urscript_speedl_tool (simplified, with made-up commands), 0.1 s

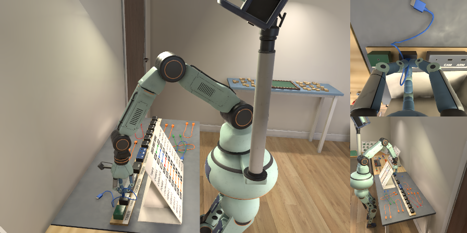R -199 769 907, -1 100 1, 57 0 82, 3, tips 0 -9 145, 9 4 145, -8 4 145. Base. Camera 843, 2 41 91, 100 -4 0

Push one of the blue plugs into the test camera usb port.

speedl(in_tool([0.000, 0.001, -0.046, 0.00, 0.00, 0.00]), a=5)
rq_move(232)
set_thumb([0.000, -0.071, 0.010])
set_index([0.080, 0.049, 0.020])
set_middle([-0.079, 0.040, 0.020])
set_base([0.000, 0.000, 0.00])
